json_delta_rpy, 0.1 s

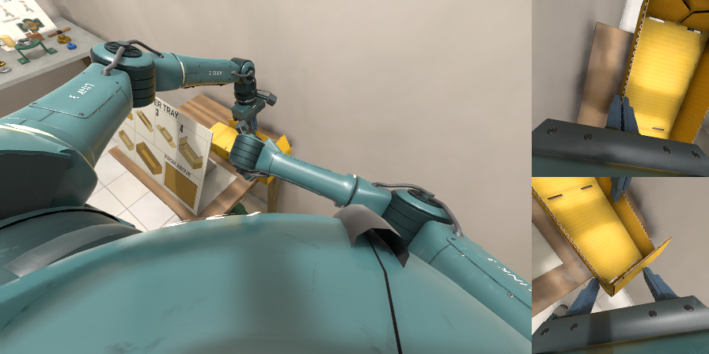R 436 159 72, 54 0 -84, 71 -54 45, 77. L 577 266 43, -4 -15 -99, -97 24 1, 2. Base. Head 22 56. Camera 92 25 553, 52 21 -83, 37 -93 0

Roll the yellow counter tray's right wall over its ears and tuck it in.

{"right": {"position": {"x": 2.8, "y": 5.9, "z": -4.4}, "rotation": {"roll": 0.1, "pitch": 2.8, "yaw": 1.2}, "grip": 0.69}, "left": {"grip": 0.01}}
